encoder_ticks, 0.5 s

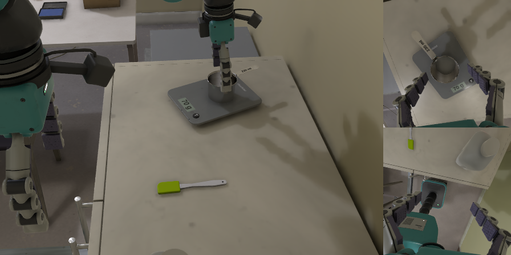R joints 0 7 115 0 90 0, 472 -179 288, 0 0 -100, 0 -100 0, 116. L joints 12 67 113 1 85 -10, 766 336 85, 9 1 -100, 3 -100 0, 99. Torso joints 334. Camera 606 -535 668, 8 76 -65, 100 -9 1
2051,2125,3357,2048,3071,2045,116,2188,2809,3334,2056,3013,1929,99,334

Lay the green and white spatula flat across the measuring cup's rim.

2050,2126,3357,2048,3071,2046,116,2096,2694,3404,2049,3031,2028,69,334
